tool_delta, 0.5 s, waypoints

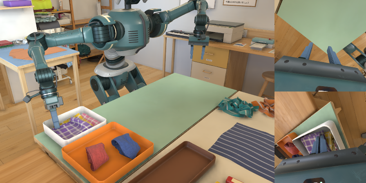R -335 527 801, 21 91 -36, -44 42 79, 3. L 346 396 1318, -1 100 0, -97 -1 24, 49. Base. Camera 565, 0 42 91, 100 1 0

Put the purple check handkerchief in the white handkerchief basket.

R503500504500498495498 B500500500
